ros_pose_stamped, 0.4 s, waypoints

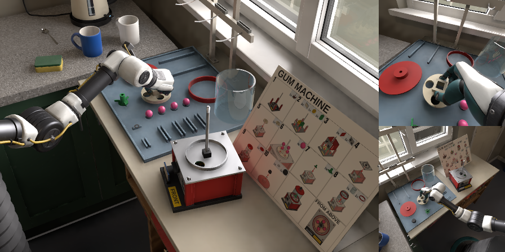R 717 -65 49, 12 46 -88, 97 -26 0, 17, tips 15 24 124, 15 69 125, 6 43 65, -10 40 58, -21 40 52. Base. Camera -37 -1048 969, 51 55 -66, 74 -68 0
pose: {position: {x: 0.7167, y: -0.0646, z: 0.0488}, orientation: {x: -0.768, y: -0.591, z: -0.195, w: 0.148}}
gripper: {position: 0.0174}
thumb: {thumb_x: 0.0151, thumb_y: 0.0238, thumb_z: 0.1240}
index: {index_x: 0.0150, index_y: 0.0691, index_z: 0.1251}
middle: {middle_x: 0.0065, middle_y: 0.0433, middle_z: 0.0645}
ring: {ring_x: -0.0097, ring_y: 0.0405, ring_z: 0.0579}
little: {little_x: -0.0215, little_y: 0.0405, little_z: 0.0524}
base: {forward: 0.0000, left: 0.0000, turn_left: 0.000}

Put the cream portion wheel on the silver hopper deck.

pose: {position: {x: 0.7007, y: -0.1273, z: 0.1060}, orientation: {x: -0.778, y: -0.579, z: -0.197, w: 0.145}}
gripper: {position: 0.0028}
thumb: {thumb_x: 0.0171, thumb_y: 0.0425, thumb_z: 0.1191}
index: {index_x: 0.0175, index_y: 0.0512, index_z: 0.1202}
middle: {middle_x: 0.0065, middle_y: 0.0447, middle_z: 0.0624}
ring: {ring_x: -0.0097, ring_y: 0.0414, ring_z: 0.0560}
little: {little_x: -0.0213, little_y: 0.0410, little_z: 0.0519}
base: {forward: 0.0001, left: 0.0000, turn_left: 0.000}
